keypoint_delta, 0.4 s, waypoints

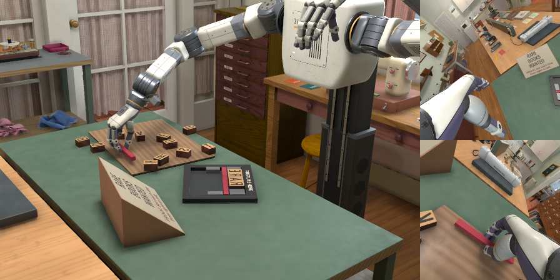R -288 704 1686, 0 100 0, -84 0 -54, 10, tips 15 34 124, 24 60 126, 7 60 126, -10 40 64, -21 39 58. L 244 244 1220, 0 100 0, 80 0 60, 96, tips 15 12 123, 21 -106 124, 4 -106 125, -13 -107 122, -28 -104 102. Base. Camera 744, 0 37 93, 100 -1 0

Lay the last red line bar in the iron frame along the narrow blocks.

R500484500491500494509500506t500509497i499495498m500495498r500500495l500500496 L500500500501500500501500500 B500500500
